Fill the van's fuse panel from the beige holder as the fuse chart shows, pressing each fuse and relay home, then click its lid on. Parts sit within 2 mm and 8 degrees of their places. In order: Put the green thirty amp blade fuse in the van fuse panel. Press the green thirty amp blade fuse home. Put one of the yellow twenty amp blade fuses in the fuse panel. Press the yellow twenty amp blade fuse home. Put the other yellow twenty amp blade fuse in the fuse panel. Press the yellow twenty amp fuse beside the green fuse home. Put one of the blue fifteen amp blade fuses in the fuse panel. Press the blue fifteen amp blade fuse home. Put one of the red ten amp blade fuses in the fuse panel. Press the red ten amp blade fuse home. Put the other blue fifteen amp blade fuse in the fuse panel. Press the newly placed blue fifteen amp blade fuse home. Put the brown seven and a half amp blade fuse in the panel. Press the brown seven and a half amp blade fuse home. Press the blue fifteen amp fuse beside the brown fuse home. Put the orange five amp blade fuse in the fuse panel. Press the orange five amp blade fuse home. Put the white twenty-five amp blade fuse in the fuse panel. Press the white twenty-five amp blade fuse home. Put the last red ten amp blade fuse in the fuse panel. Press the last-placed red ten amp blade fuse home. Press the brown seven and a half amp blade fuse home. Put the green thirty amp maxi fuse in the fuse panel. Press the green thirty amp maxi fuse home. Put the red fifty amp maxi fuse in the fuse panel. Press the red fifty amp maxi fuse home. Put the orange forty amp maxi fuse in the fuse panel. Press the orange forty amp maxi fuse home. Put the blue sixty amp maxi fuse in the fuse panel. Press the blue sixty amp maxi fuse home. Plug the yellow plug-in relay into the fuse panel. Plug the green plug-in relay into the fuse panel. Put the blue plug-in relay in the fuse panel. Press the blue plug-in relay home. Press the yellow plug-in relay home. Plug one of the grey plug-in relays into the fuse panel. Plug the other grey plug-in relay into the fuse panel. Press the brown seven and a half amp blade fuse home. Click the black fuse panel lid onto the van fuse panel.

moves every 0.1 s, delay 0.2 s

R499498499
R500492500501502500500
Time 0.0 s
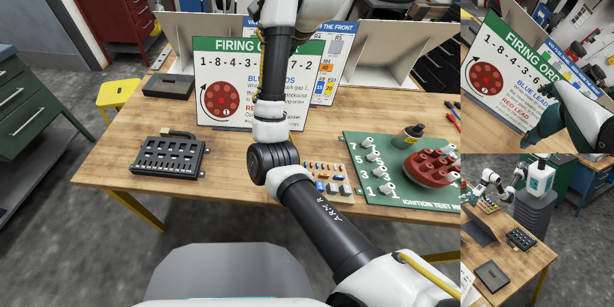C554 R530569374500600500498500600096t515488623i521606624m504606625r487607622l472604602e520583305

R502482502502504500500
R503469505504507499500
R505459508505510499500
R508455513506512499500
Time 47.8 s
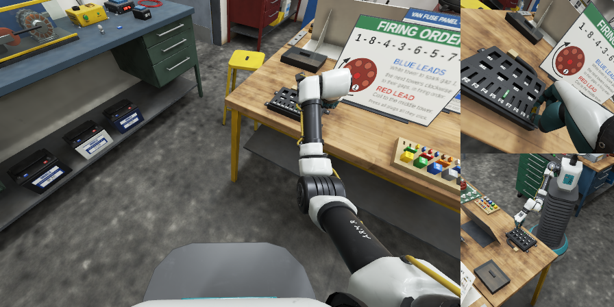C554 R582619388502600504557496582004t516534624i515561625m506545563r490543556l478542551e552604294

R499506498499499500500
R499506498
R499506498499500500500
hold
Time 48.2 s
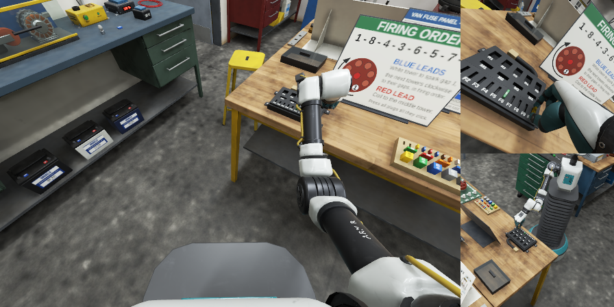C554 R582619388502600504556496583004t516534624i515561625m506545563r490543556l478542551e552604295

hold
R499507498
R499508498
R499509498
R499510498
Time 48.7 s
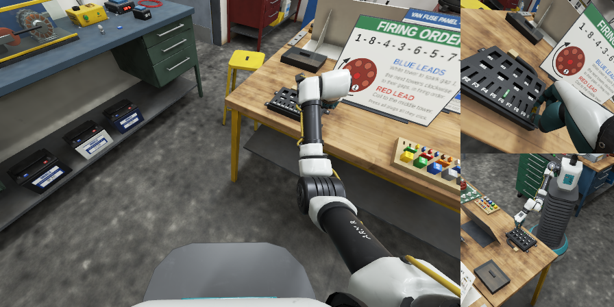C554 R582619388502600504556495583004t516534624i515561625m506545563r490543556l478542551e552605294

hold
hold
R500510498
R500511497
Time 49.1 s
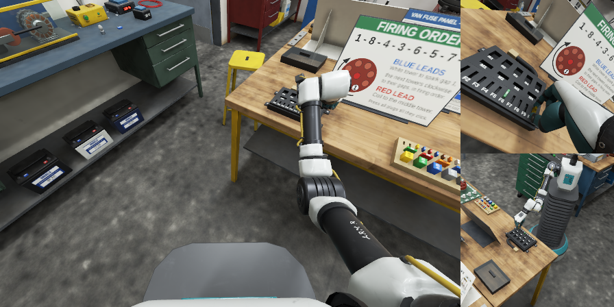C554 R582619388502600504556495583004t516534624i515561625m506545563r490543556l478542551e552605295

hold
R499512498
hold
hold
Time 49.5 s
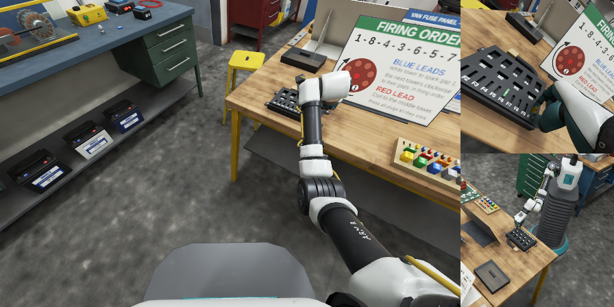C554 R583620388502600504556495582004t516534624i515561625m506545563r490543556l478542551e553605294

R498509499
R498506499
R498505499
R498505499
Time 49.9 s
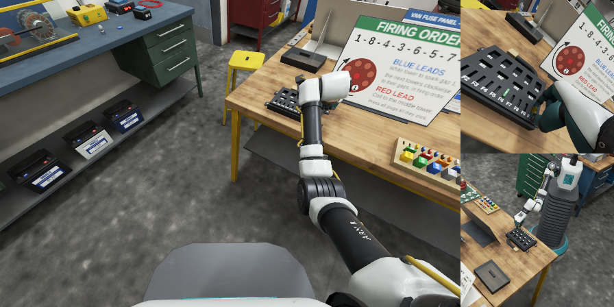C554 R583620388502600504556495582004t516534623i515561625m506545563r490543556l478542551e553605295

R498507499
R498509499
R498510498
R499511498
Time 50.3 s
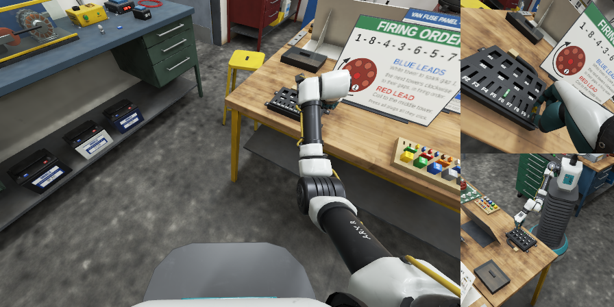C554 R582620388502600504556496583004t516534624i515561625m506545563r490543556l478542551e552605294

R499512498
hold
hold
R499508498
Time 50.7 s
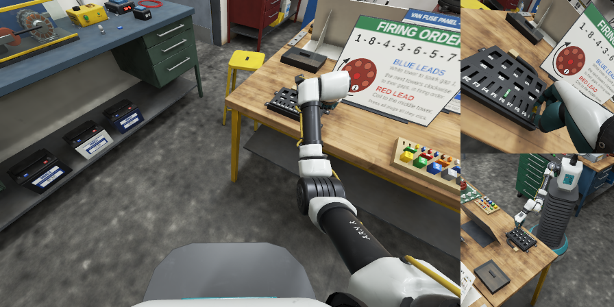C554 R582620388502600505556495582003t516534623i515561625m506545563r490543556l478542551e552605295

R499505498
R500502498
R499499498
R499499498
hold
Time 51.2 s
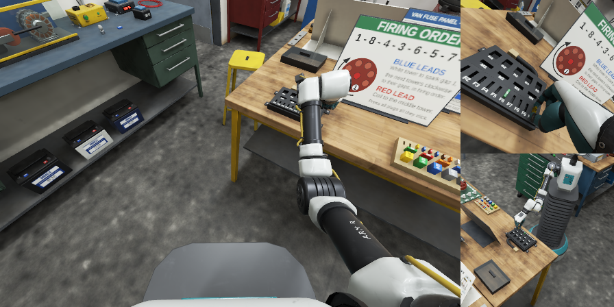C554 R582619388502600504556496583004t516534623i515561625m506545563r490543556l478542551e552605294

hold
Rt502520493i504478492
Rt500499500i500499500
Rt500498500i499502500
Rt500496500i499504500
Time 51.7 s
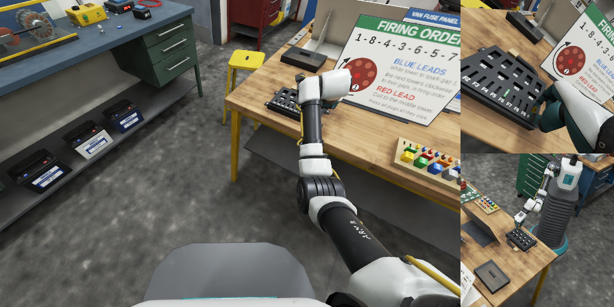C554 R582619387502600503556496583004t516534624i516562626m506545563r490543556l478542551e552604294

Rt500494500i500505499m500500502r500499502l500499501
Rm500497504r500497503l500500503
Rt500495501i500501500m500500505r500499505l500499503
Rm500500506r500499503l501498506
